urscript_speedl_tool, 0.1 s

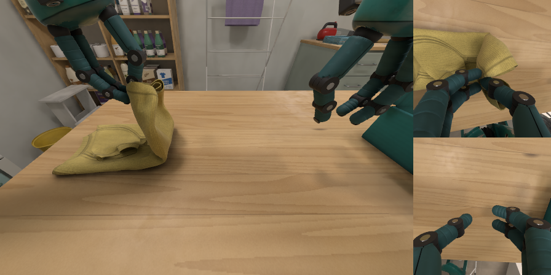R 187 96 173, 1 100 1, 99 -1 14, 28, tips 0 -23 145, 12 22 146, -12 22 146. L -125 84 222, 26 96 0, 96 -26 5, 0, tips 0 6 146, 12 -9 146, -12 -8 147. Base. Head 0 40. Camera 210, 0 64 77, 100 0 0

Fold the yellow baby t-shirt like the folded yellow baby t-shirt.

speedl(in_tool([0.000, 0.000, 0.000, 0.00, 0.00, 0.00]), a=5) # right
rq_move(198) # right
set_thumb([0.000, 0.000, 0.000]) # right
set_index([0.000, 0.000, 0.000]) # right
set_middle([0.000, 0.000, 0.000]) # right
speedl(in_tool([0.003, -0.008, 0.001, 0.00, 0.00, 0.00]), a=5) # left
rq_move(255) # left
set_thumb([0.000, 0.000, 0.000]) # left
set_index([0.000, 0.000, 0.000]) # left
set_middle([0.000, 0.000, 0.000]) # left
set_base([0.000, 0.000, 0.00])
set_head([0.00, 0.00])
